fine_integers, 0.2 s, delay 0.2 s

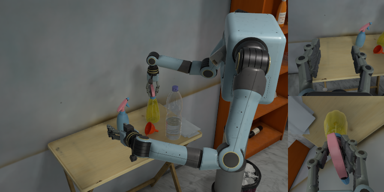R 462 -373 190, 0 -1 -100, 100 5 0, 21. L 528 228 352, 62 -76 -21, -78 -63 -4, 62. Camera 205 1383 1187, 15 -86 -50, -99 -17 -1
46218,-37329,19027,21647,22649,-62,2105,52795,22839,35150,18906,-9452,15517,6225

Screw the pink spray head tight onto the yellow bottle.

46015,-37090,16891,29554,10746,68,54,53058,22722,35069,18936,-9458,15480,6228
